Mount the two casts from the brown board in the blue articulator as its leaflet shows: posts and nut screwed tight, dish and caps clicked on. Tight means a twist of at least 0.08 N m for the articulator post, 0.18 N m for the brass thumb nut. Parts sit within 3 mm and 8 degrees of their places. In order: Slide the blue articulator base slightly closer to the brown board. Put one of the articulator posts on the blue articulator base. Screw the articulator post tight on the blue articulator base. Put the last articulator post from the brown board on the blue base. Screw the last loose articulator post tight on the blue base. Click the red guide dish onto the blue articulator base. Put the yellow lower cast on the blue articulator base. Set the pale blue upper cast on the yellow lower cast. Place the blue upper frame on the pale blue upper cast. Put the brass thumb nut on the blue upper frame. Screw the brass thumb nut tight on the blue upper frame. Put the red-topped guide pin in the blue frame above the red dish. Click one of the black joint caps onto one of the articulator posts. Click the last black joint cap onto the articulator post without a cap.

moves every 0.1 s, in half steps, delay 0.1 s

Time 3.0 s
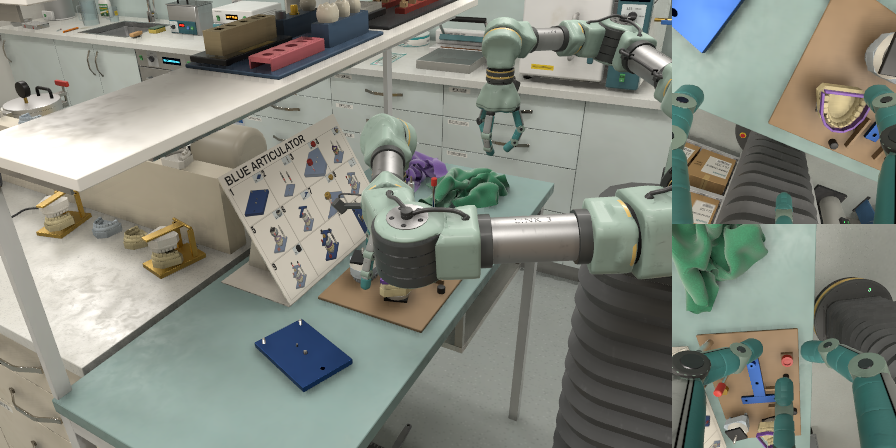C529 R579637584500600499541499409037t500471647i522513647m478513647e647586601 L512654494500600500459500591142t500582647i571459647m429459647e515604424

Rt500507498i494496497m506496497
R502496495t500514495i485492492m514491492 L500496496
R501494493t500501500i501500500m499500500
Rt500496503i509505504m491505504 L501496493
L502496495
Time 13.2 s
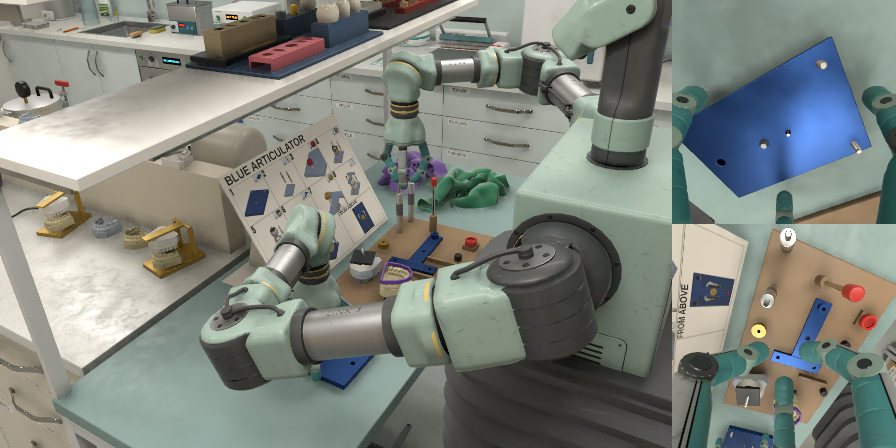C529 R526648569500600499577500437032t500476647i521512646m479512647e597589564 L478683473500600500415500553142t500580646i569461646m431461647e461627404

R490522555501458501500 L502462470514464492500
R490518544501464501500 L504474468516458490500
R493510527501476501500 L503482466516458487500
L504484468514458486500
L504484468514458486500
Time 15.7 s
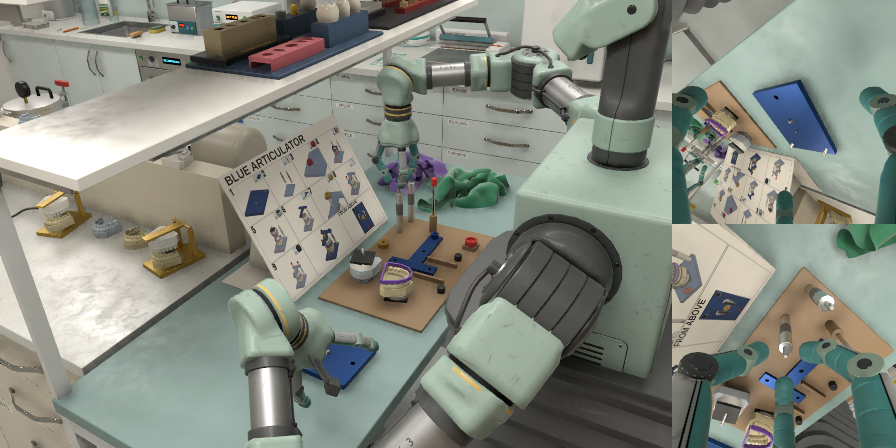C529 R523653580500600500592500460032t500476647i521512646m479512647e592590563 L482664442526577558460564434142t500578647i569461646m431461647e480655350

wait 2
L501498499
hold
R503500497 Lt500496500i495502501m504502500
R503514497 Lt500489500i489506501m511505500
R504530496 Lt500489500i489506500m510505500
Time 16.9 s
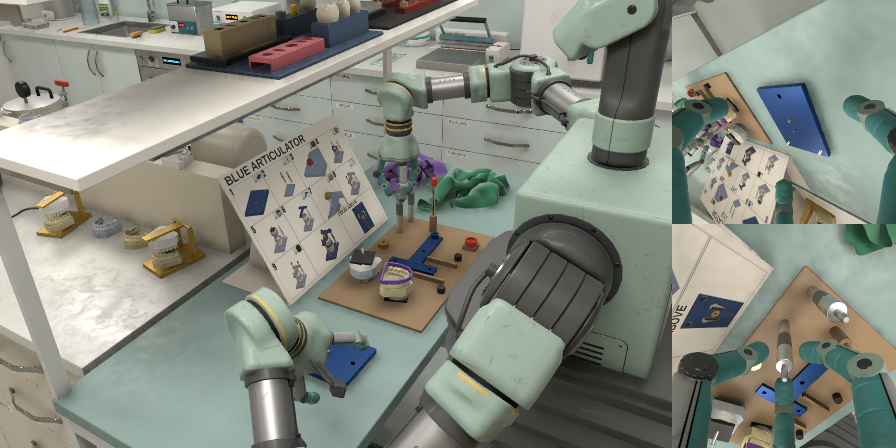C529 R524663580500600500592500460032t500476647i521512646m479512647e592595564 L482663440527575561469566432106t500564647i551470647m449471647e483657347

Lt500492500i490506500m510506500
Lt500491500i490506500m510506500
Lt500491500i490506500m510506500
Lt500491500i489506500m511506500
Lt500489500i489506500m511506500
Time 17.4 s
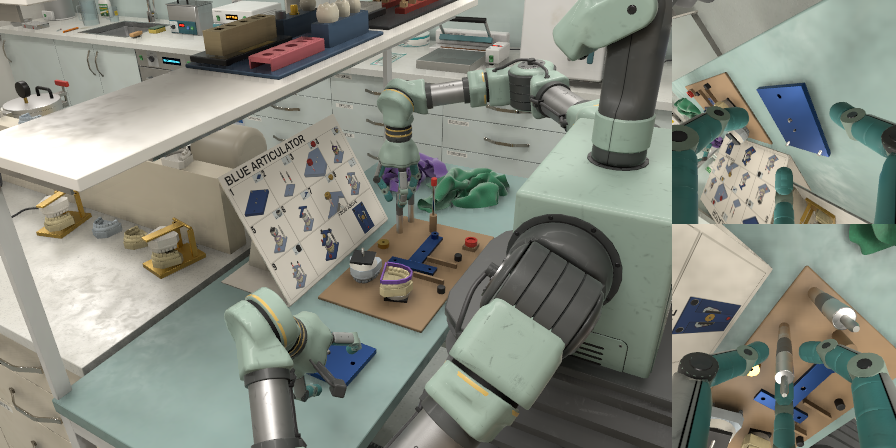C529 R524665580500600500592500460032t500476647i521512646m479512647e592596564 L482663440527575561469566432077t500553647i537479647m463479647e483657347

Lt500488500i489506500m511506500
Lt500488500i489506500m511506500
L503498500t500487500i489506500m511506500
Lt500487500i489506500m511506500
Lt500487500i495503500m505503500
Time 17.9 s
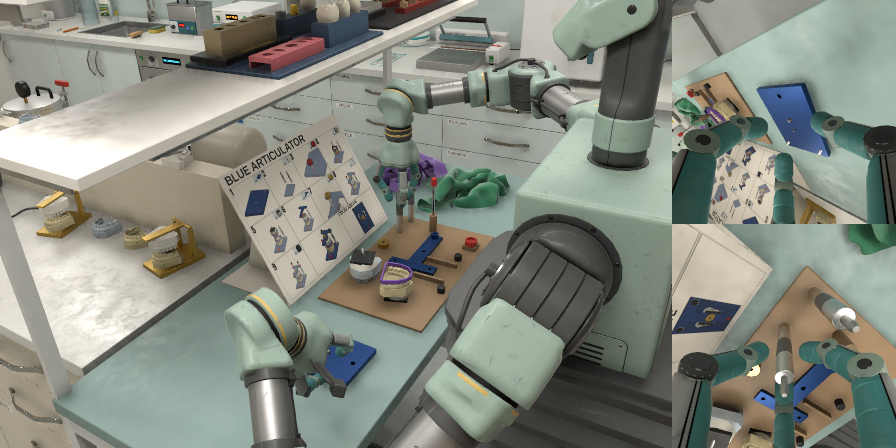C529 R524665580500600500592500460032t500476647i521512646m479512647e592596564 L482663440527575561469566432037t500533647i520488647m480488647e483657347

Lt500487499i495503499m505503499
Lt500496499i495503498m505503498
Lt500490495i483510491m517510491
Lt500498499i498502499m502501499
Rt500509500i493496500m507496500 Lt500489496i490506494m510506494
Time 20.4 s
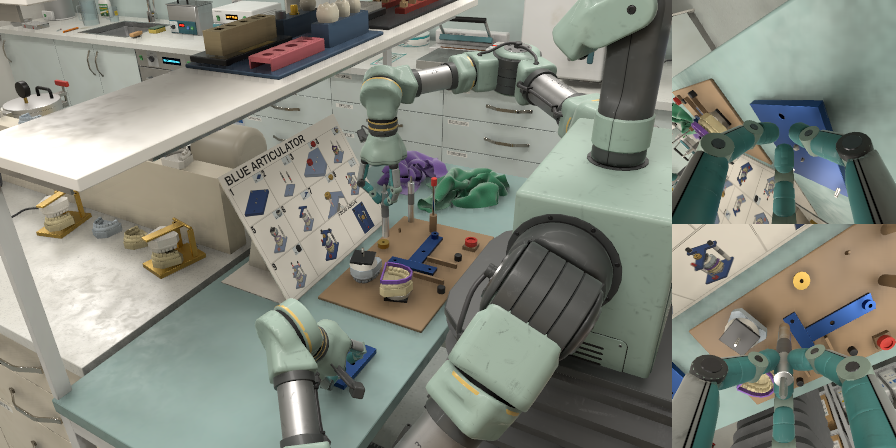C529 R513648546500600500600500496009t500487644i511506643m489506643e580586561 L488678454527575561469566432012t500514647i512493646m488494647e488666358

R442484375499460501500
R434494379499460501500
R429504385499460501500
R422514389500460500500
R417522393500460500500m528486478
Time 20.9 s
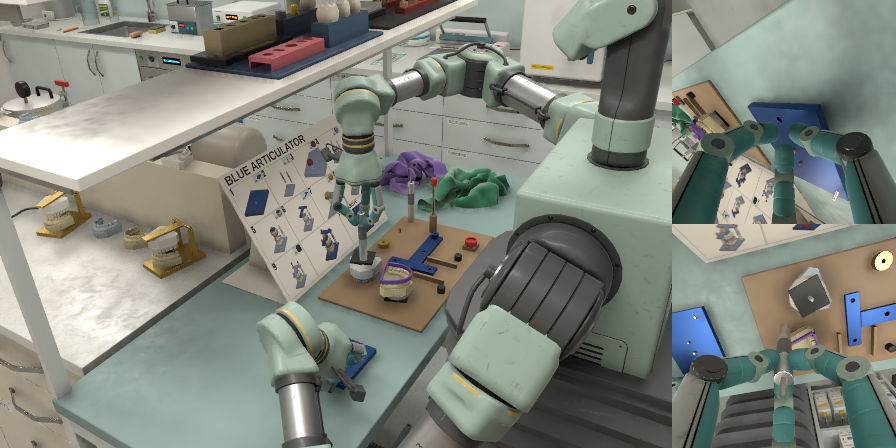C529 R500645519500600500597500526009t500487644i511506643m489506643e559584552 L489679454527575561469566432012t500514647i512493646m488494647e489666357

R414526396500462500500
R414526399499462501500
R416526400499462501500
R416526400500460503500
R416526400500462503500
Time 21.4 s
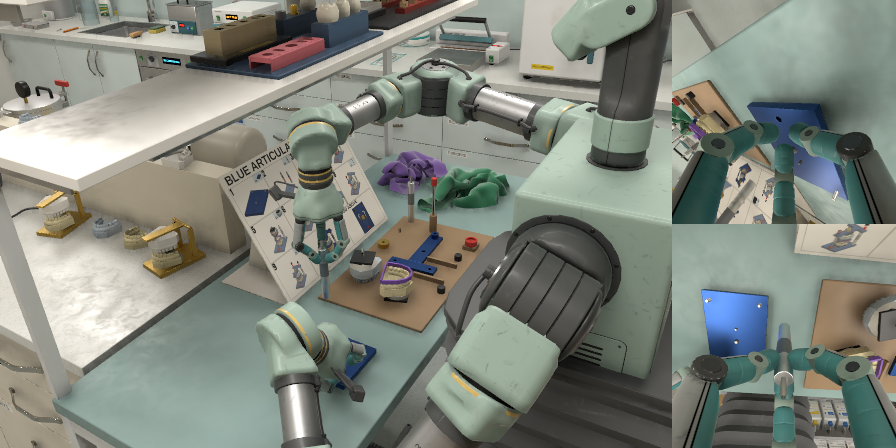C529 R479651493501600500583499556009t500487644i511506643m490506643e536586534 L488679454527575561469566432012t500514647i512493646m488494647e489666357

R419526403500462503500
R431524416499468501500
R450520437499476501500
R471514464500486503500
R489508486
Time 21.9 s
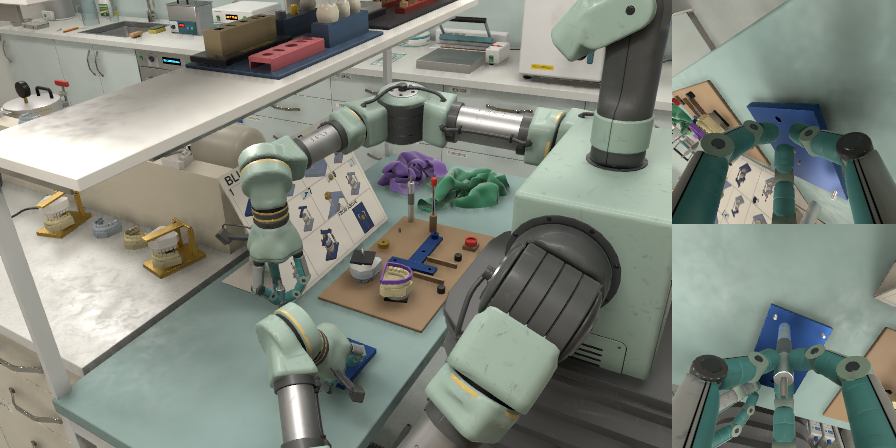C529 R463657474501600500566500575009t500487644i511506643m490506643e521590511 L488679454527575561469567432012t500514647i512493646m488494647e489666357

hold
hold
R506496500500500500500
R504496499
hold
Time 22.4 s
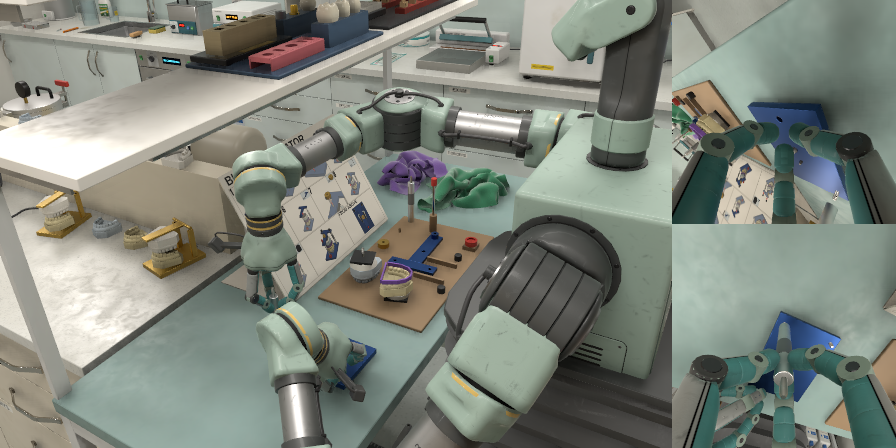C529 R460659471500600500563500578009t500487644i511506643m490506643e520591509 L489679454527575561469567432012t500514647i512493646m488494647e489666358

R503498500 L503500500
R504502501 L503506500
R507506501 L504512501
R507508501 L504516501500498500500
R506508500 L503516500
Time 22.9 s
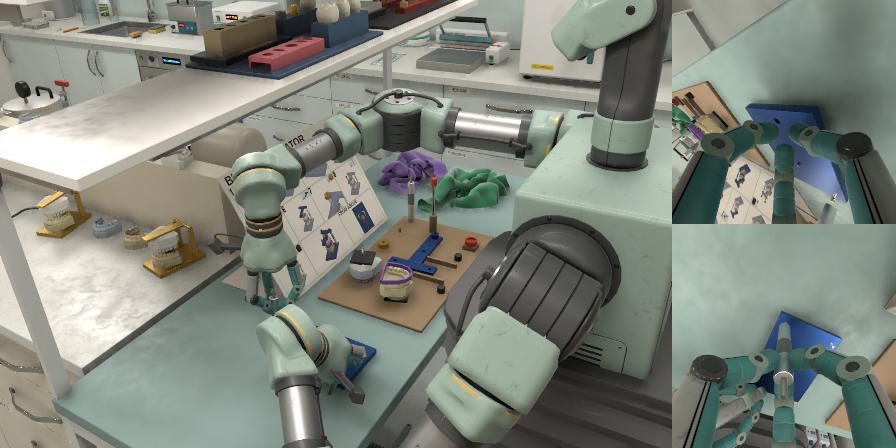C529 R460660471500600500563500578009t500487644i511506643m490506643e519592509 L488680454527575561469567432012t500514647i512493646m488494647e489667357

R504510501 L503514500
R503512500 L503510500
R503514500 Lt500502501
R503512500 L504504501t500504502
Lt500506502
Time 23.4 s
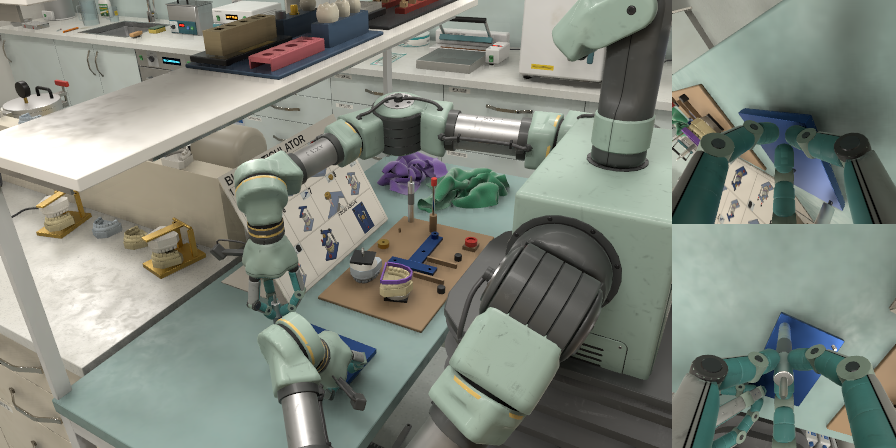C529 R460663471500600500563500578009t500487644i511506643m490506643e519593509 L488683453527575561469567432009t500510645i512493646m488494647e491668356

Lt500507503
Lt500508503
Lt500508504
Lt500509504
R504500501499524499500 Lt500510504
R504500501499566499500 Lt500511504
R504500501499606499500 Lt500511505
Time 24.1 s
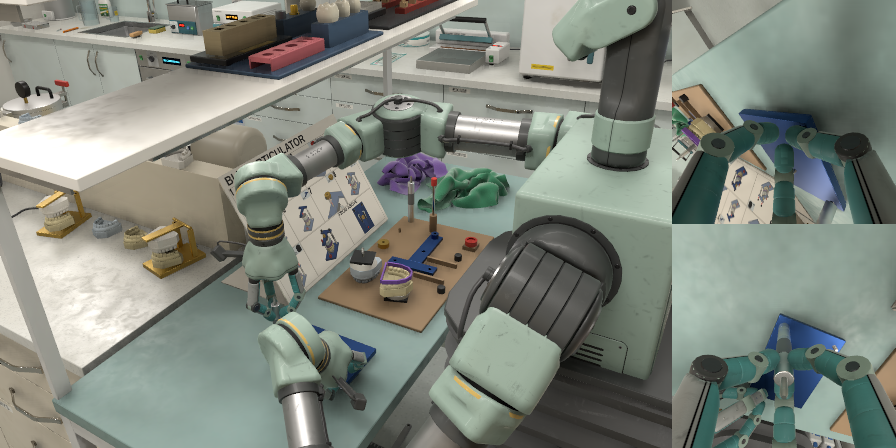C529 R460663471500600500568500573009t500487644i511506643m490506643e519594509 L488683454527575561469567432009t500510645i512493646m488494647e491668356

R504500501500628500500 Lt500512505
R504500501500634500500e500526503 Lt500512505
R504500501500634500500 Lt500513505
R504500501500634500500
R504500501500634500500 Lt500514505
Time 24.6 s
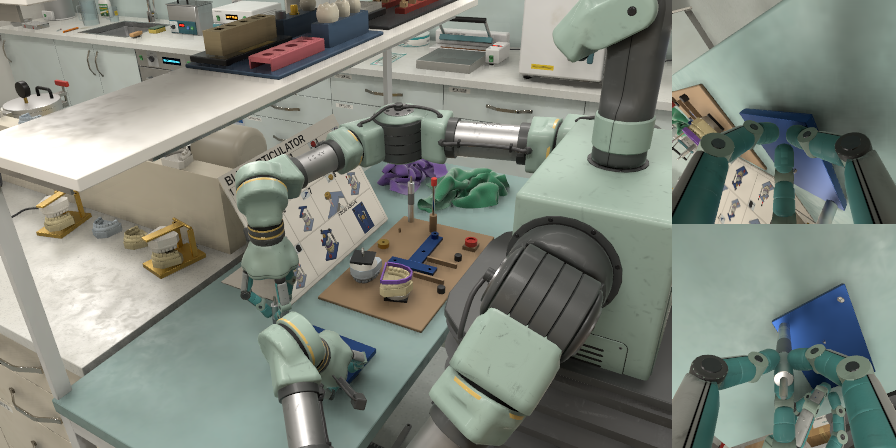C529 R460663471500600499600500497009t500487644i511506643m490506643e520598510 L488683454527574561469567432010t500511645i512493646m488494647e491668357

R504500501499634499500
R504500501499634499500 Lt500515506
R503500500500632497500e500532492 Lt500515506
R503500500501632499500i472485478m528486477 Lt500516506
R503500500500632500500
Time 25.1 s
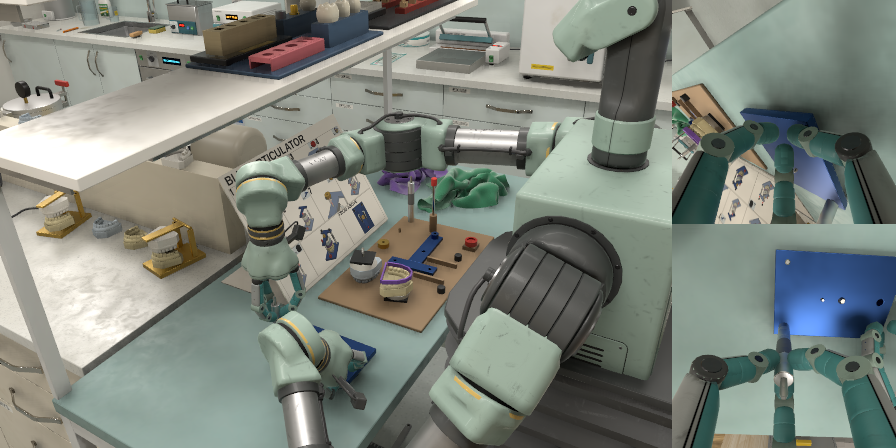C529 R460663471500600500541500409009t500487644i511506643m490506643e520603510 L489683454527574561469567432010t500512646i512493646m488494647e491668357

R504500501500634500500 Lt500516505
R504500501499634499500
R503500500499632499500
R503500500500632500500 Lt500517505
R504500499500632500500
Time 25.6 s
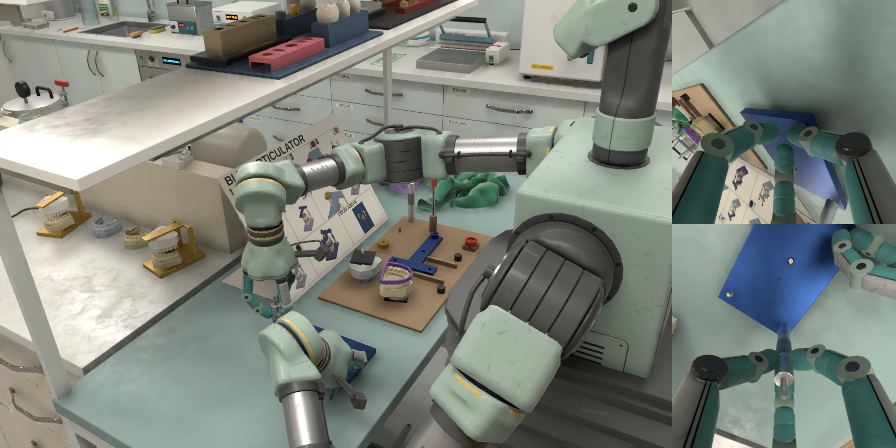C529 R460664471500600500453500412009t500488643i511506643m490506643e520608509 L489683454527574561469567432010t500512646i512493646m488494647e491667356

R504500499500608500500 Lt500518506
R503500500500566500500
Lt500518506
hold
hold
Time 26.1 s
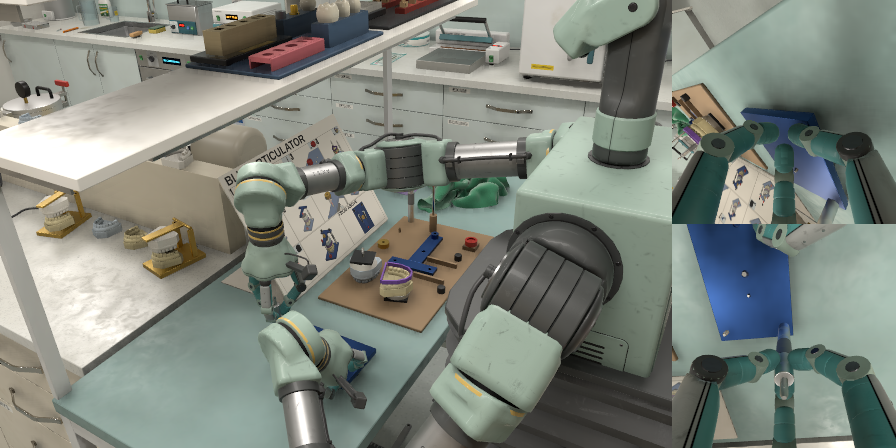C529 R460664471500600500407500463009t500487644i511506643m490506643e520612508 L489683454527574561469567432011t500513646i512493646m488494647e491667357

Rt500515491i478488484m522489484
Rt500505498i492496496m508496496
Rt500499500i501500500m499500500
Rt500498500i501501500m499501500
Rt500497500i502501500m498501500
Rt500496500i503502500m497502500
hold
Ri503502500m497502500
Rt500497501i504502501m496502501
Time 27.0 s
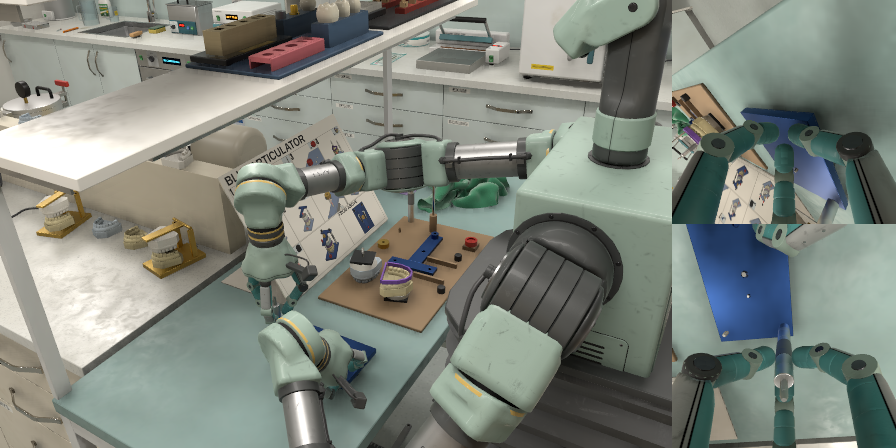C529 R460664471500600500407500462018t500483644i514508644m486509644e520612508 L489683454527574561469567432011t500513646i512493646m488494647e491667357

Rt500495502i504503502m495502502
R503498500500492500500i504502502m496502502
R503496500500456500500t500497502i503502502m497502502
R503496500500412500500t500498501m498501501
R503496500500380500500
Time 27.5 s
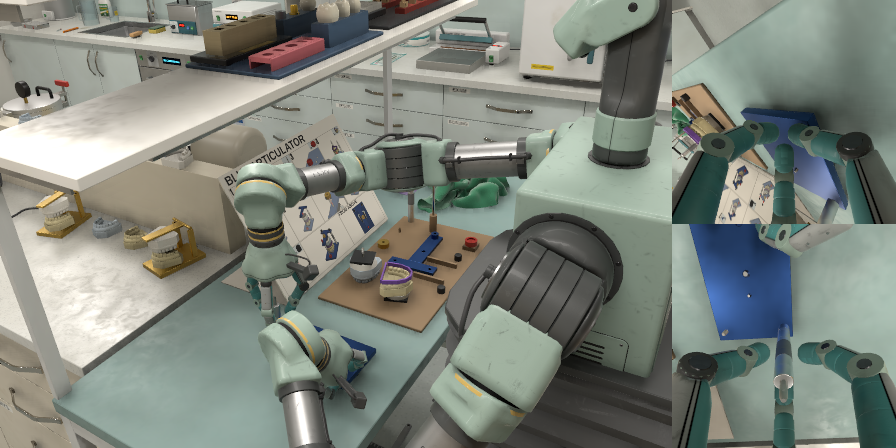C529 R460664471500600500410500456030t500477646i520512646m480512646e520612508 L489683454527574561469567432011t500513646i512493646m488494647e491667357

R503496500500370500500e497476503
R503496503500370500500
R503496503500370500500
R503496503500368500500
R503496500500368500500
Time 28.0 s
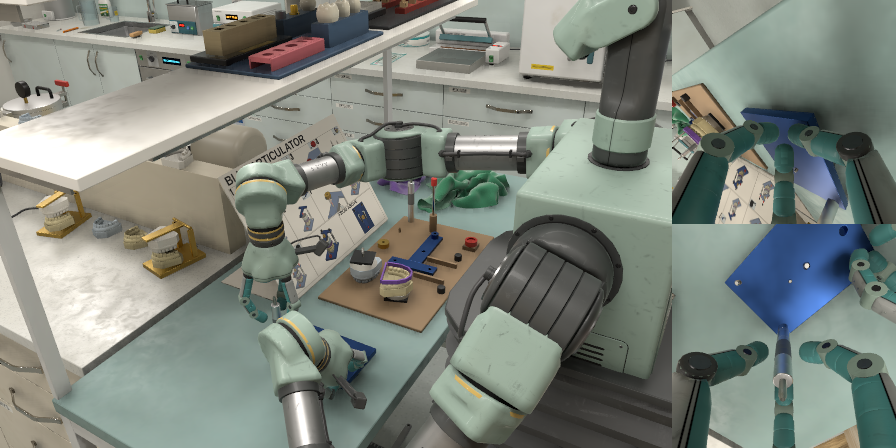C529 R460664471500600500474500403032t500476647i521512647m479512647e520606509 L489683454527574561469567432011t500513646i512493646m488494647e491668357

R503496500500368500500
R503496500500370500500
R503496500499368499500e500486497
R503496500500368500500
R503496500500368500500
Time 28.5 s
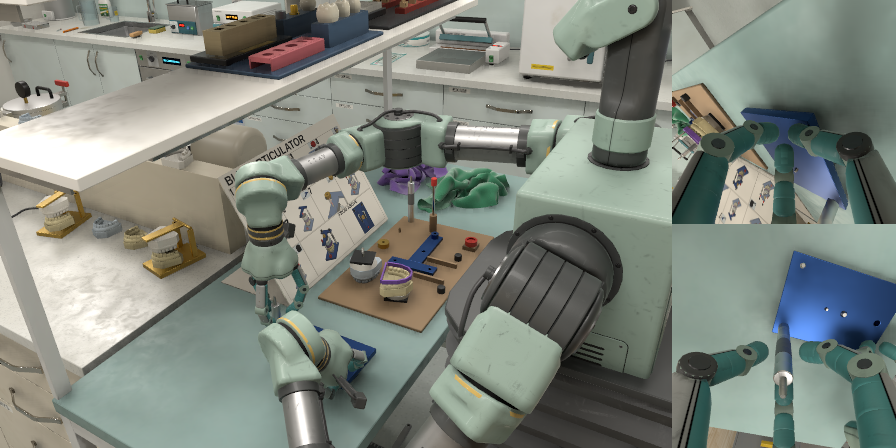C529 R460663471500600500575500434032t500476647i521512647m479512647e519600509 L489683454527574561469567432011t500513646i512493646m488494647e491668357

R503498500500368500500
R503496500500370500500
R501496501500370500500
R501496501500368500500
R503496500500368500500
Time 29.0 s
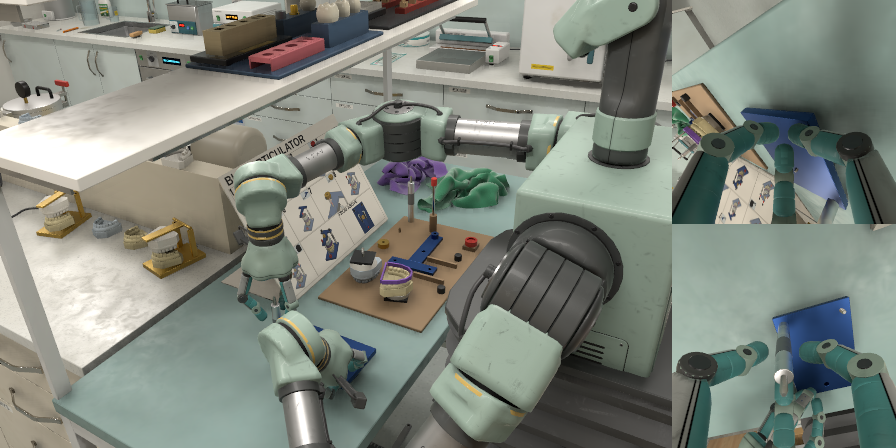C529 R460663471500600500596500528032t500476647i521512647m479512647e519596509 L489683454527574561469567432011t500513646i512493646m488494647e491667356

R503496500500368500500
R503496500500368500500
R503498500499368499500e500492494
R503498500499368499500
R503496500499370499500
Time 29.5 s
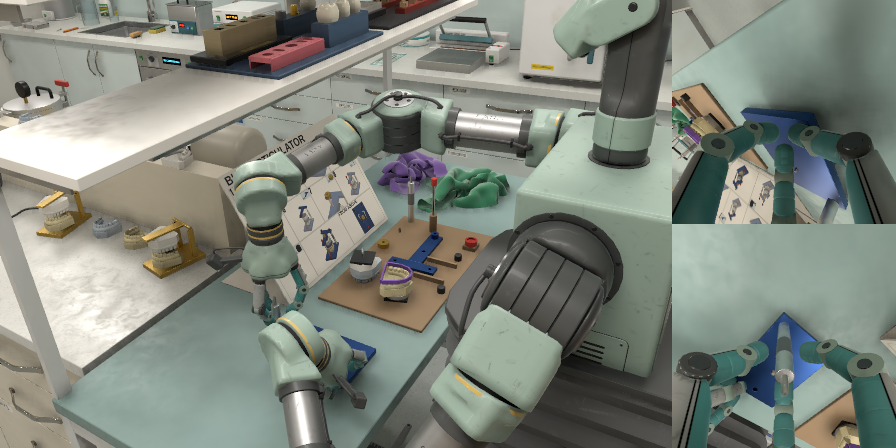C529 R460663471500600501527499596032t500476647i521512647m479512647e519592508 L489682454527574561469567432011t500513646i512493646m488494647e491667357

R501494501500370500500
R501496501499368501500
R504498501499376501500
R504496501500412500500 Lt500517506
hold
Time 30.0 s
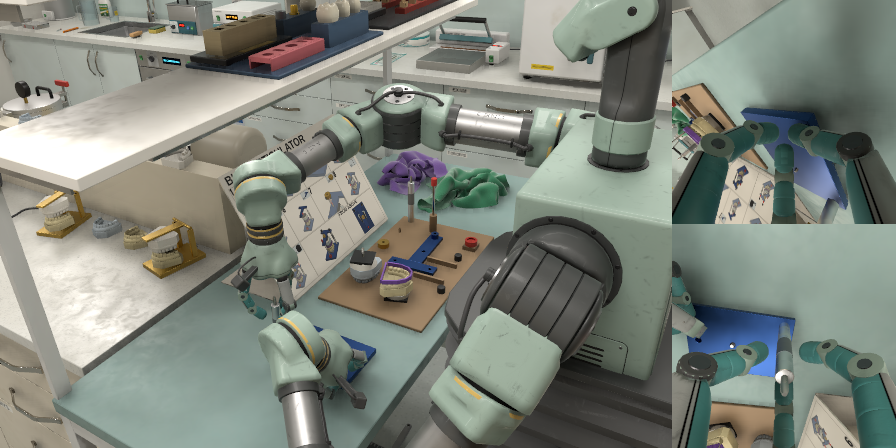C529 R460663471500600500441500581032t500476647i521512647m479512647e519589507 L489682454527574561469567432011t500513646i512493646m488494647e491668357

R503498500500488500500
hold
hold
hold
hold
R503498503 Lt500517505
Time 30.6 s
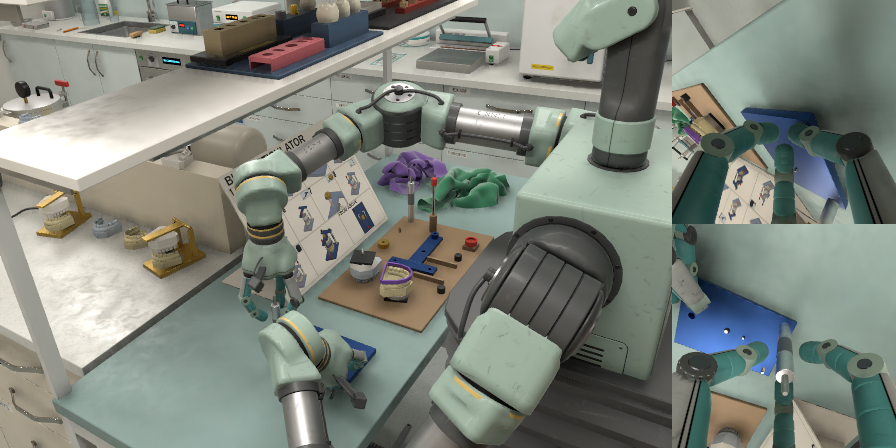C529 R460663471500600500421500561032t500476647i521512647m479512647e519588507 L489682454527574561469567432011t500513646i512493646m488494647e491668357

hold
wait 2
Rt500505500i497498500m504498500
Rt500512500i490494500m510494500
Rt500506498i493496497m507496497
Rt500502500i498499500m502499500
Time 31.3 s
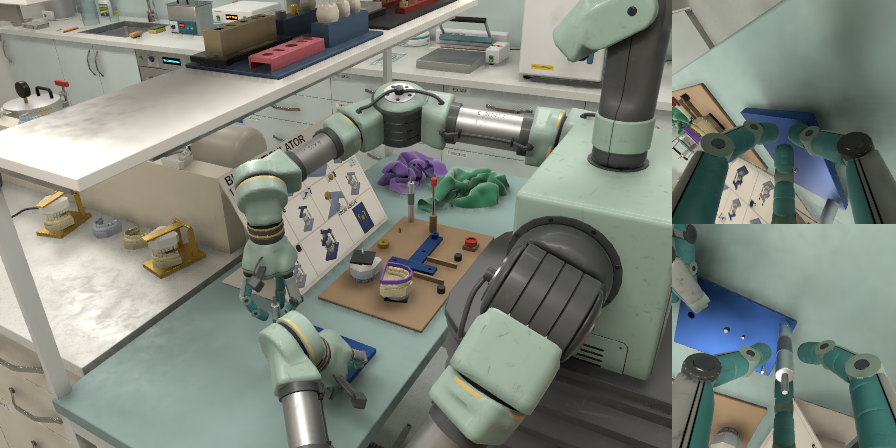C529 R460663471500600500421500561024t500481647i518510647m483510647e519588507 L489683454527574561469567432011t500513646i512493646m488494647e491668357

Rt500501500i499499500m501499500
Rt500510496i489494495m511494495
Rt500518491i479488487m521488487
Rt500517491i479488486m520488487
R504498501500506500500t500512494i484490490m515491491
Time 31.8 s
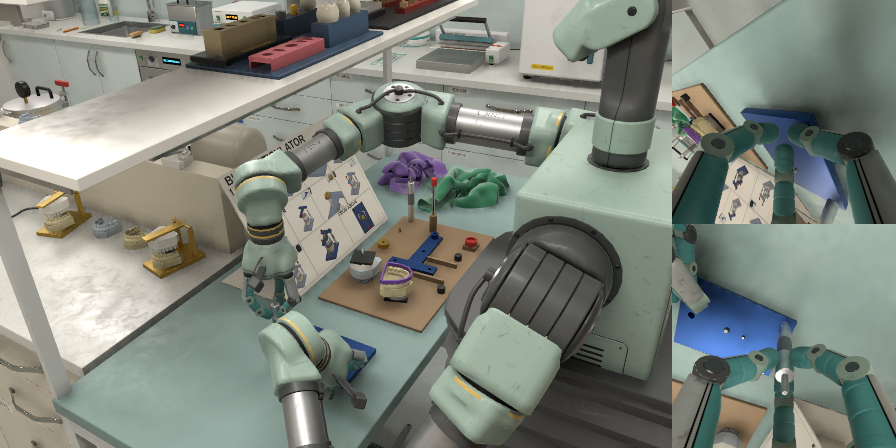C529 R460663471500600500421500561010t500487645i512507645m489506645e519589507 L489683454527574561469567432011t500513646i512493646m488494647e491668357

R504498501500542500500i483490490
R503498500500584500500t500513493i483490489m515491490e500518503
R503500500500616500500i482490489m516491490
R503500500500626500500t500514492i481489487m517490488
R504500501500628500500t500516491i478488485m520488486 Lt500516506
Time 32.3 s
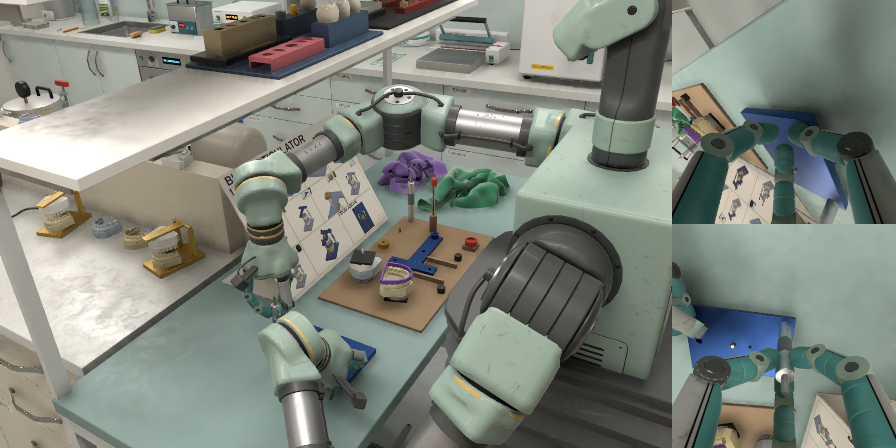C529 R460663471500600500451500587010t500487645i512507645m489506645e519590508 L489683454527574561469567432011t500513646i512493646m488494647e491668357

R503500503500628500500t500518490i477487484m521487485
R503500503500626500500
R503500503500626500500m521488485
R503500503500626500500
R503500503500628500500
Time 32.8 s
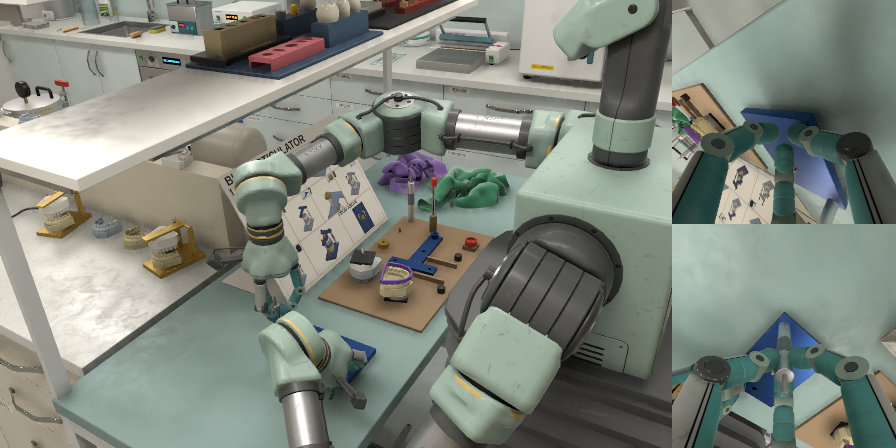C529 R460663471500600500536500593009t500487645i512506645m490506645e519593509 L489683454527574561469567432011t500513646i512493646m488494647e491668357

R503500503501628499500
R503500503501628499500e499524499
R504500501501628499500
R504500501500628500500
R506500503500626500500
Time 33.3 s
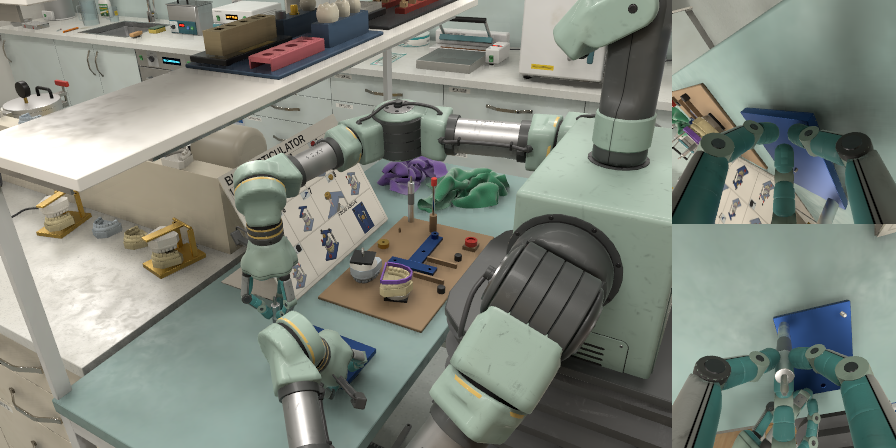C529 R460663471500600500597500523009t500487645i512506645m489506645e519597509 L489683454527574561469567432011t500513646i512493646m488494647e491668357

R506500503500626500500
R506500503500626500500
R506500503501628499500
R506500503500628500500
R504500501500628500500e500532494
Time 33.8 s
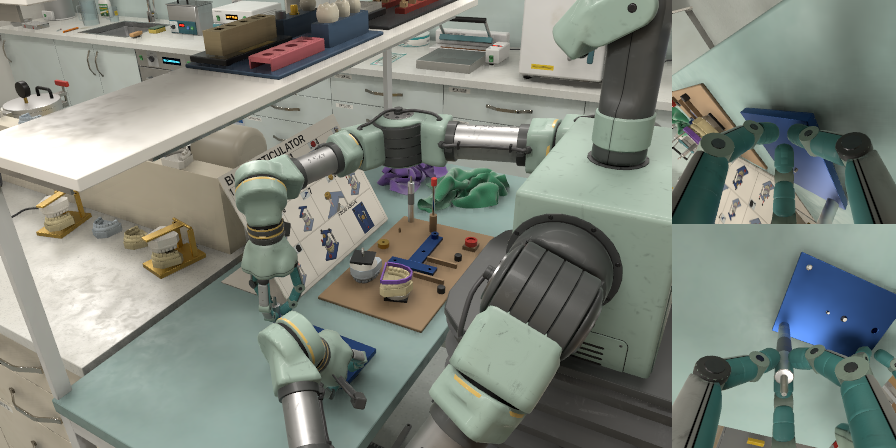C529 R460663471500600500574500433009t500487645i511507645m489506645e520601510 L489683454527574561469567432011t500512646i512493646m488494647e491668357

R504500501500626500500 Le504508504
R504500501499626499500 Lt500517505
R506500500499626499500
R506500500500628500500
R506500500500628500500
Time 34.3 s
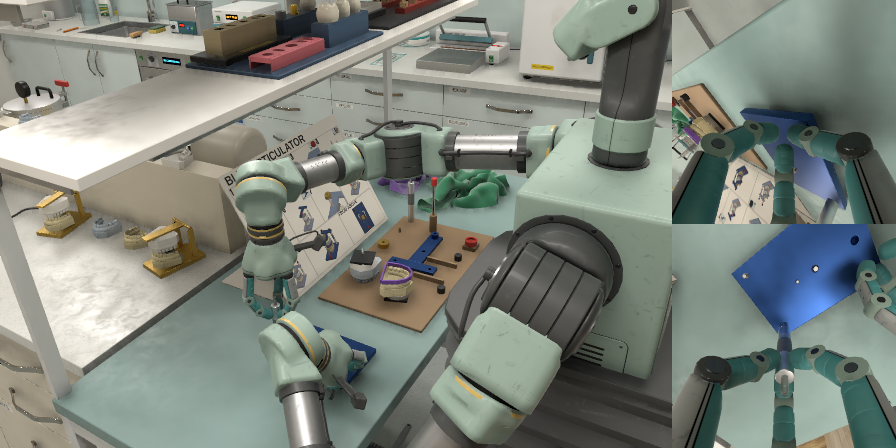C529 R460663471500600500477499403009t500488645i511507645m489506645e520607509 L489683454527574561469567432011t500512646i512493646m488494647e492668357

R506500500500628500500
R504500501499626499500 Lt500517506
R504500501499620499500
R503500500500584500500i478485484
hold
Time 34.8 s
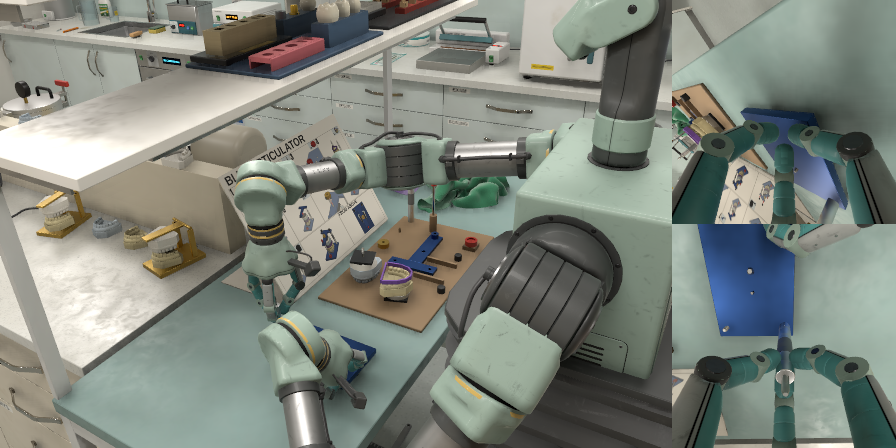C529 R460663471500600500407500463009t500488645i511507645m489507645e520612508 L489683454527574561469567432011t500513646i512493646m488494647e492668357

hold
R503500500500500500500
hold
Rt500513492i482489488m516490489
Rt500505498i494496497m506496497
Rt500499500i501500500m499500500
Rt500498500i502501500m498501500
Rt500497500i502501500m498502500
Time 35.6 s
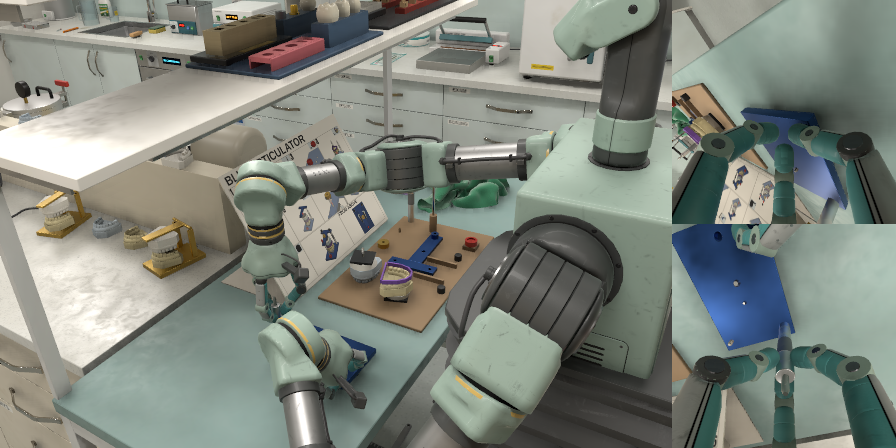C529 R460663471500600500402500482012t500487645i513508646m489507645e520613508 L489683454527574561469567432011t500513646i512493646m488494647e492668357

Rt500496500i503502500m497502500
hold
Rt500497500m497501500
R503498500500492500500t500497501i502501501m497501501 Lt500516506
R503498500500458500500t500497501m497501501
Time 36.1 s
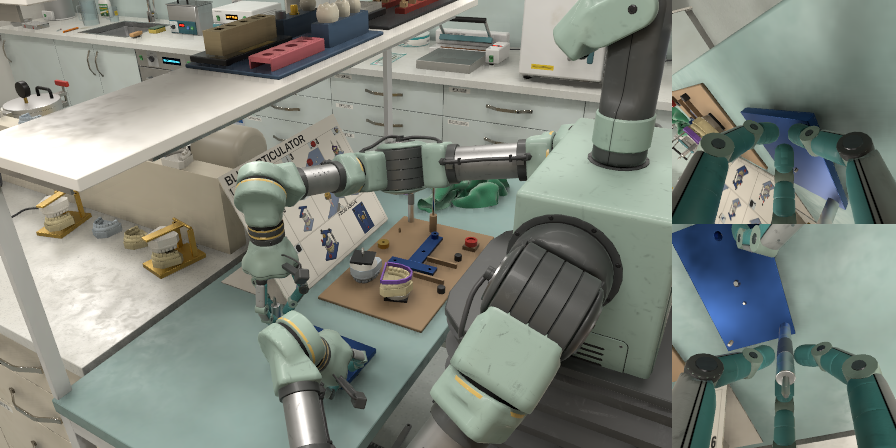C529 R460663471500600500402500481021t500482645i516510646m485509645e520613508 L489683454527574561469567432011t500513646i512493646m488494647e492668357

R503496500500416500500i502501501
R503496500500386500500m498501501
R504496501500376500500t500499500
R504498501500374500500
R503498503500374500500
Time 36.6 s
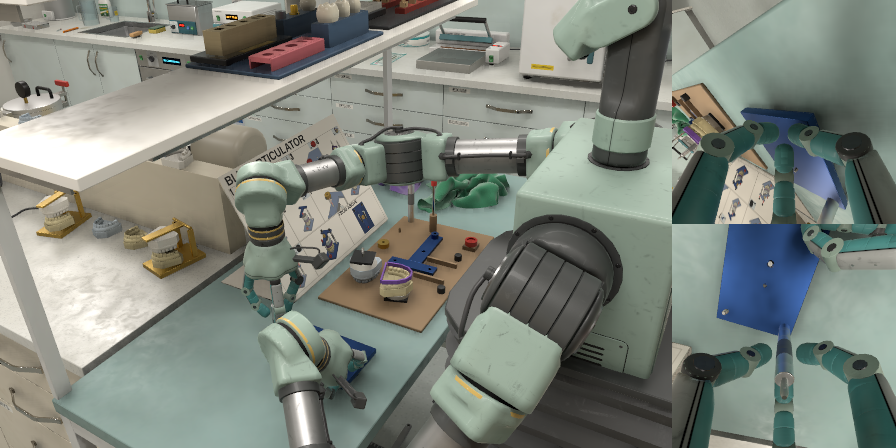C529 R461663471500600500436500423026t500479646i518511647m482511646e520609509 L489683454527574561469567432011t500513646i512493646m488494647e492668357

R501498501500374500500
R501496501500374500500e500484500
R503496500500374500500
R503496500500374500500
R503498500500374500500 Lt500516505
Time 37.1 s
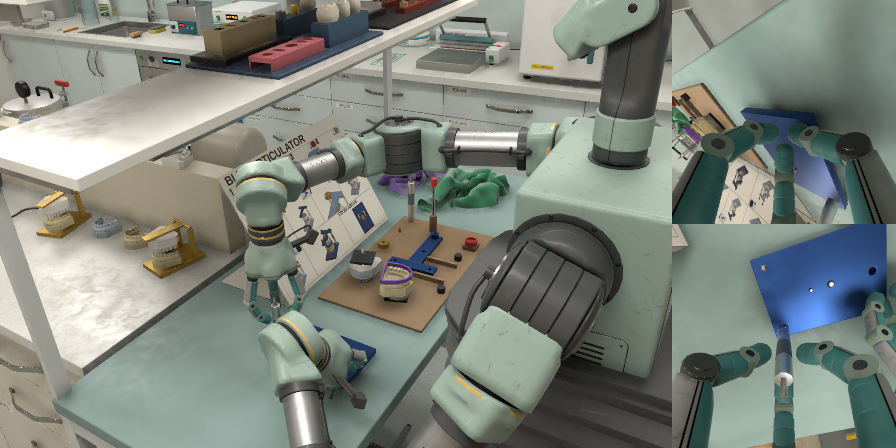C529 R461663471500600500527500404027t500479646i518511647m482511647e520604510 L489682454527574561469567432011t500513646i512493646m488494647e492668357

R503498500499374499500
R503498500499374499500
R501496501500374500500
R501496501499374501500
R501496501499374501500
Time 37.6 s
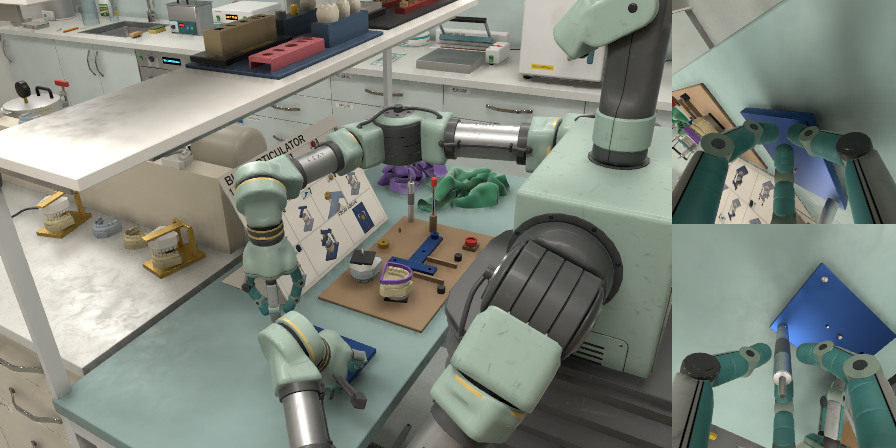C529 R460663471500600500595500468027t500479646i518511647m482511647e519599509 L489683454527574561469567432011t500513646i512493646m488494647e492668357

R503498500500374500500
R503498500500374500500 Lt500517505
R503498500500374500500e497494494
R503498500500374500500
R503496500500374500500
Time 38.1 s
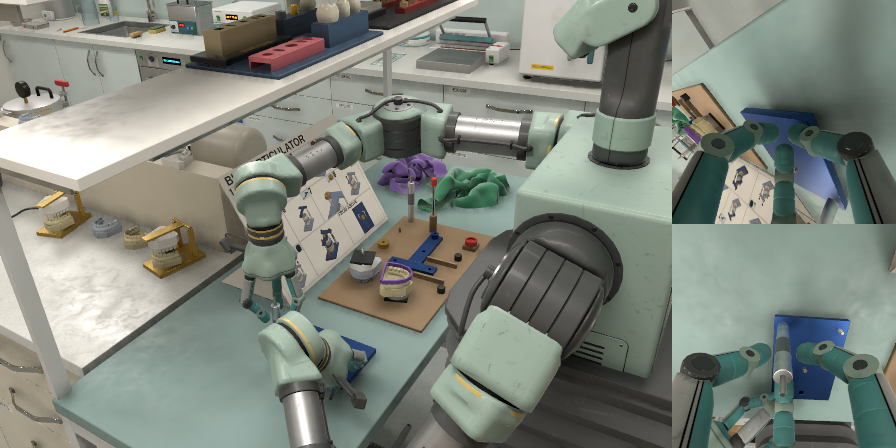C529 R460663471501600500580499560027t500479646i518511647m482511647e519594509 L489683454527574561469567432011t500513646i512493646m488494647e492668357

R504498501500374500500
R503496500499374501500
R501498501499374501500
R501498501500374500500
R503498500500374500500 Lt500516506
